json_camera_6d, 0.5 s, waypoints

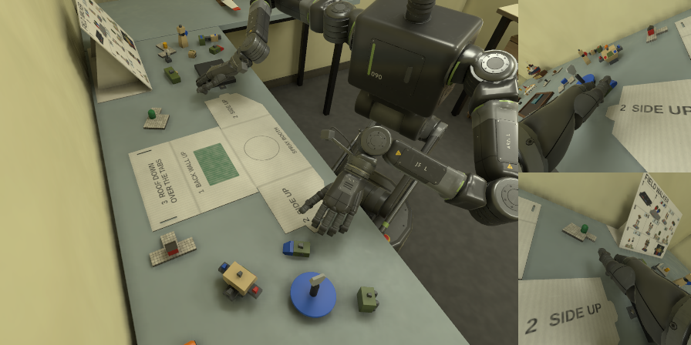R -153 -264 1171, -19 73 65, -97 -23 -3, 0, tips 64 96 79, 23 81 105, 5 84 111, -13 78 106, -32 69 91. L 159 115 828, -20 72 67, 49 -52 70, 0, tips 64 -95 80, 23 -81 105, 5 -84 111, -13 -78 106, -31 -69 91. Base. Camera 714, 0 -67 -74
{"right": {"position": [-0.153, -0.264, 1.171], "rotation": [-0.134, 0.639, -0.758, -0.972, -0.235, -0.026], "gripper": 0.000, "thumb": [0.064, 0.096, 0.079], "index": [0.023, 0.081, 0.105], "middle": [0.005, 0.084, 0.111], "ring": [-0.013, 0.078, 0.106], "little": [-0.032, 0.069, 0.091]}, "left": {"position": [0.159, 0.115, 0.828], "rotation": [-0.849, -0.469, 0.244, 0.487, -0.516, 0.704], "gripper": 0.000, "thumb": [0.064, -0.095, 0.080], "index": [0.023, -0.081, 0.105], "middle": [0.005, -0.084, 0.111], "ring": [-0.013, -0.078, 0.106], "little": [-0.031, -0.069, 0.091]}, "base": [0.000, 0.000, 0.000]}

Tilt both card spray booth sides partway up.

{"right": {"position": [-0.151, -0.250, 1.184], "rotation": [-0.134, 0.638, -0.758, -0.971, -0.236, -0.027], "gripper": 0.000, "thumb": [0.064, 0.095, 0.080], "index": [0.023, 0.081, 0.105], "middle": [0.005, 0.085, 0.112], "ring": [-0.013, 0.079, 0.106], "little": [-0.032, 0.069, 0.091]}, "left": {"position": [0.159, 0.130, 0.844], "rotation": [-0.847, -0.470, 0.247, 0.492, -0.521, 0.698], "gripper": 0.000, "thumb": [0.064, -0.096, 0.080], "index": [0.024, -0.081, 0.105], "middle": [0.005, -0.084, 0.111], "ring": [-0.014, -0.079, 0.107], "little": [-0.031, -0.069, 0.091]}, "base": [0.000, 0.000, 0.000]}
